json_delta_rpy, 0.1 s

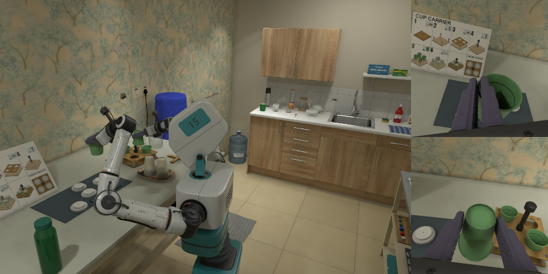R 539 -307 1342, 88 -23 -41, -26 -97 0, 52. L 539 124 1460, 87 -23 -44, -8 -94 33, 6. Base. Camera -266 1148 1920, 25 -91 -34, -96 -27 2

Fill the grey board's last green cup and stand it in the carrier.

{"right": {"grip": 0.40}, "left": {"grip": 0.00}, "base": {"forward": -0.9, "left": -0.1, "turn_left": -3.2}}
